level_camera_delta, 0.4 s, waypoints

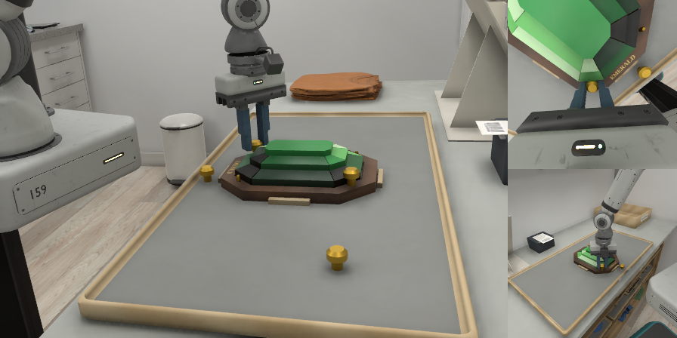R -17 283 882, 0 100 0, -86 0 -52, 23. Camera 340, -2 35 93, 100 7 0

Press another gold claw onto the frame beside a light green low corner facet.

R499508499500500500478
